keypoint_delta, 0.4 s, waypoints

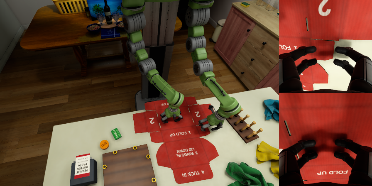R 190 929 480, 3 100 -1, 99 -2 13, 44, tips 18 -30 129, 18 30 130, -18 30 130, -18 -29 129. L 411 905 407, -17 99 -3, 98 17 13, 44, tips 18 30 131, 18 -30 130, -18 -30 130, -18 30 131. Base. Camera 929, -2 79 61, 100 3 0

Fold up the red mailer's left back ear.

R497518501498502502507500503t500500506i500502503m500501501r500496505 L501502496503501501494499499t500501500i500500500m500500500r500500500 B500500500
